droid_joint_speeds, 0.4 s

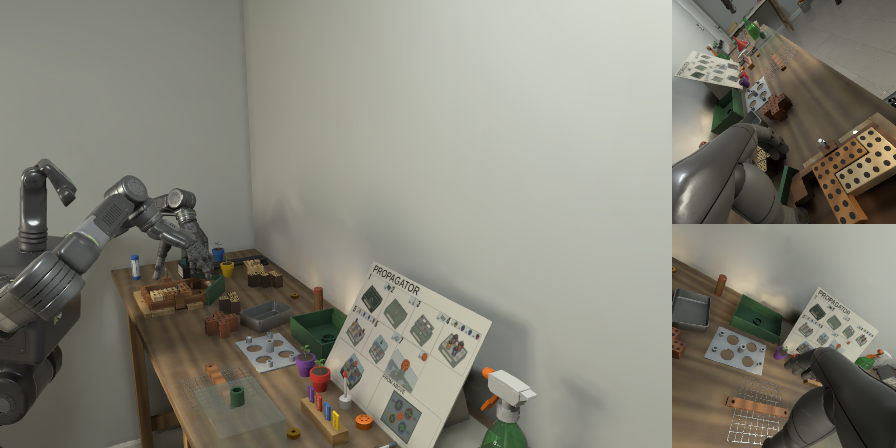R joints 132 45 -80 114 -88 94 -115, 432 -141 267, 1 0 -100, 99 10 1, 96, tips 15 -12 123, 21 106 124, 4 106 125, -13 107 122, -28 104 102. L joints 134 90 -106 114 121 -78 -40, 368 344 126, 4 1 -100, -39 92 0, 69, tips 15 -5 124, 24 -89 125, 6 -89 125, -10 -40 66, -21 -39 60. Torso joints 194. Base. Camera 690 -1455 713, 8 97 -25, 100 -8 -1

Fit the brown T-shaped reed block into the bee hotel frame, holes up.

[0.00, 0.00, 0.00, 0.01, 0.00, 0.00, 0.00, 0.00, 0.000, 0.000, 0.000, 0.000, 0.000, 0.000, 0.000, 0.000, 0.000, 0.000, 0.000, 0.000, 0.000, 0.000, 0.000, 0.00, 0.01, 0.00, 0.01, 0.00, 0.00, 0.01, 0.27, 0.000, 0.000, 0.000, 0.000, 0.000, 0.000, 0.000, 0.000, 0.000, 0.000, 0.000, 0.000, 0.000, 0.000, 0.000, 0.000, 0.001, 0.001, 0.000]
